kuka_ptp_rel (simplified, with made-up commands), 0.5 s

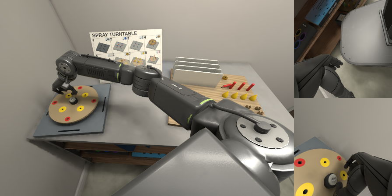R joints 73 3 -68 57 69 -60 -7, 626 91 941, 0 0 -100, 58 82 0, 23, tips 13 14 91, 14 64 91, 5 36 62, -9 34 55, -18 33 49. L joints 13 35 -105 61 -12 -19 64, 110 258 432, -30 35 -89, -57 68 46, 81, tips 13 10 103, 18 -89 104, 3 -90 105, -11 -90 102, -24 -88 86. Torso joints 713. Base. Head -32 52. Camera 117 -39 1376, 52 -33 -79, -53 -85 0

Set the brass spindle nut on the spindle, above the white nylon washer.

R: GRIP(80.6)
R: SET_thumb({thumb_x 0.9, thumb_y -23.8, thumb_z 12.8})
R: SET_index({index_x 4.7, index_y 24.1, index_z 12.4})
R: SET_middle({middle_x 0.0, middle_y 49.1, middle_z 43.5})
R: SET_little({little_x 0.8, little_y 0.0, little_z 1.0})
